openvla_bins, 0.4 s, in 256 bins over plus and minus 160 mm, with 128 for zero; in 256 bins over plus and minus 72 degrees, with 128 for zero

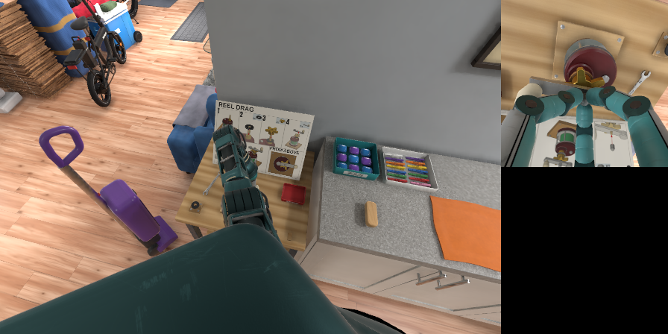R -34 68 863, -10 52 85, -85 -48 20, 6, tips 0 -11 152, 10 6 153, -10 6 152. Base. Head 66 54. Camera 897, 0 -59 -81

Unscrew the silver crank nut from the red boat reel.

128 128 128 128 80 53 0 128 128 128 128 128 128 128 128 128 128 128 128 128 128
